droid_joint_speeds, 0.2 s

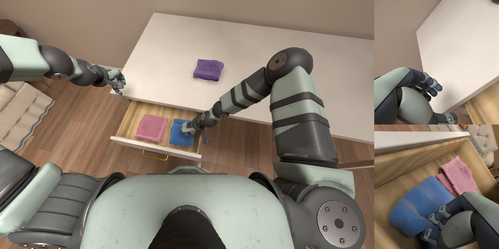R joints 102 8 29 112 -2 11 -84, 357 -9 718, -1 -9 -100, 14 99 -9, 4, tips 13 23 105, 18 40 105, 3 40 106, -11 38 102. L joints 154 32 7 124 21 8 -23, 486 277 942, -1 0 -100, -100 0 1, 40, tips 13 -13 104, 18 -66 105, 4 -66 105, -10 -66 102. Torso joints 687. Base. Head 0 66. Camera 114 1 1396, 41 0 -91, 0 -100 0

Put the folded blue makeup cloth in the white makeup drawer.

[-0.03, 0.01, 0.00, 0.01, 0.01, 0.08, 0.07, 1.00, 0.000, 0.000, 0.000, 0.000, 0.000, 0.000, 0.000, 0.000, 0.000, 0.000, 0.000, 0.000, 0.00, 0.00, 0.00, 0.00, 0.00, 0.00, 0.00, 0.49, 0.000, 0.000, 0.000, 0.000, 0.000, 0.000, 0.000, 0.000, 0.000, 0.000, 0.000, 0.000, 0.000, 0.000, 0.000, 0.00, 0.00, 0.00]
